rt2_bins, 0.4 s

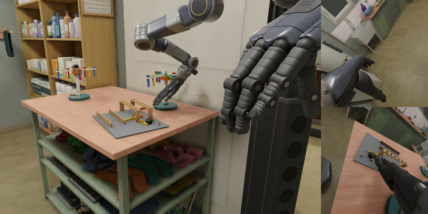R 96 -494 880, -10 2 -99, 99 5 -10, 30, tips 55 104 74, 26 144 97, 4 154 102, -18 145 97, -40 123 85. L 284 405 1130, 0 0 -100, -100 0 0, 96, tips 15 12 123, 21 -106 124, 4 -106 125, -13 -107 122, -28 -104 102. Base. Camera 486 626 1215, -26 -92 -28, -96 27 0

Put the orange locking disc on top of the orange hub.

0 126 110 98 110 81 109 175 128 128 128 128 128 128 128 128 128 128 128 128 128 128 128 128 128 128 128 128 128 0 128 128 128 128 128 128 128 128 128 128 128 128 128 128 128 128 128 128
